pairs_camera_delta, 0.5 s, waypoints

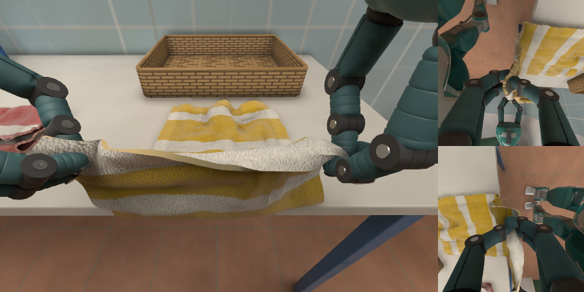R 100 4 145, 0 74 68, 0 68 -74, 0, tips 0 -4 142, 12 -2 141, -12 9 146. L -114 8 140, 64 58 50, 0 -66 75, 0, tips 0 6 142, 12 -6 145, -12 -9 145. Base. Head 0 42. Camera 247, 0 -74 -67

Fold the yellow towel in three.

R: position x=+0 y=-3 z=+15 rotation rx=+0.9 ry=+0.0 rz=+0.1 thumb thumb_x=+0 thumb_y=+17 thumb_z=-11 index index_x=+0 index_y=-7 index_z=-3 middle middle_x=+0 middle_y=-20 middle_z=-9 | L: position x=+0 y=-2 z=+14 rotation rx=+0.3 ry=-0.1 rz=-0.3 thumb thumb_x=+0 thumb_y=-18 thumb_z=-10 index index_x=+0 index_y=+15 index_z=-7 middle middle_x=+0 middle_y=+17 middle_z=-8 | base forward=+0 left=+0 turn_left=+0.0
